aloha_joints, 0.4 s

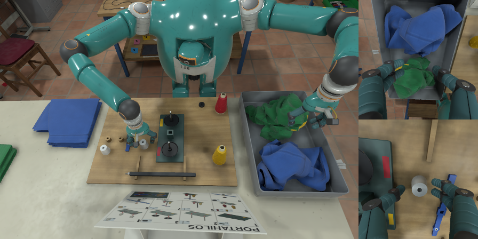R joints 92 64 -90 100 -89 70 -44, 485 -229 864, 2 0 -100, 15 -99 1, 54, tips 0 -36 145, 12 35 147, -12 35 146. L joints 90 80 -64 89 -81 97 -59, 499 369 1037, 0 0 -100, 0 -100 0, 58, tips 0 38 145, 12 -37 147, -12 -37 147. Torso joints 467. Base. Camera 877 -9 1622, -56 -7 -83, -4 100 -6
[1.566, 1.391, -1.115, 1.550, -1.415, 1.694, -1.033, 0.46, 0.000, 0.038, 0.145, 0.012, -0.037, 0.147, -0.012, -0.037, 0.147, 1.609, 1.118, -1.569, 1.740, -1.552, 1.223, -0.766, 0.43, 0.000, -0.036, 0.145, 0.012, 0.035, 0.147, -0.012, 0.035, 0.146, 0.467, 0.000, 0.000, 0.000]

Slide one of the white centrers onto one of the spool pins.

[1.566, 1.391, -1.115, 1.550, -1.415, 1.694, -1.033, 0.46, 0.000, 0.038, 0.145, 0.012, -0.037, 0.147, -0.012, -0.037, 0.147, 1.608, 1.119, -1.569, 1.740, -1.553, 1.222, -0.765, 0.34, 0.000, -0.031, 0.145, 0.012, 0.030, 0.147, -0.012, 0.030, 0.146, 0.467, 0.000, 0.000, 0.000]
